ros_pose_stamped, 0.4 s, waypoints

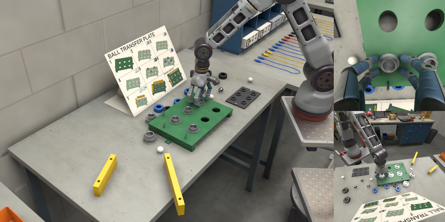R 811 3 51, -1 0 -100, 60 80 0, 49, tips 19 -33 147, 18 32 147, -18 32 146, -18 -32 147. Base. Camera 925 1269 892, 2 -81 -58, -100 -3 1
pose: {position: {x: 0.8106, y: 0.0029, z: 0.0511}, orientation: {x: -0.316, y: -0.949, z: 0.000, w: 0.003}}
gripper: {position: 0.0488}
thumb: {thumb_x: 0.0185, thumb_y: -0.0327, thumb_z: 0.1466}
index: {index_x: 0.0184, index_y: 0.0321, index_z: 0.1467}
middle: {middle_x: -0.0184, middle_y: 0.0318, middle_z: 0.1464}
ring: {ring_x: -0.0184, ring_y: -0.0321, ring_z: 0.1466}
base: {forward: 0.0000, left: 0.0000, turn_left: 0.000}

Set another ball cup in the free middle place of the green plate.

pose: {position: {x: 0.8111, y: 0.0034, z: 0.0631}, orientation: {x: -0.316, y: -0.949, z: 0.000, w: 0.003}}
gripper: {position: 0.0474}
thumb: {thumb_x: 0.0187, thumb_y: -0.0321, thumb_z: 0.1466}
index: {index_x: 0.0184, index_y: 0.0319, index_z: 0.1464}
middle: {middle_x: -0.0184, middle_y: 0.0328, middle_z: 0.1464}
ring: {ring_x: -0.0184, ring_y: -0.0319, ring_z: 0.1466}
base: {forward: 0.0001, left: 0.0001, turn_left: 0.000}
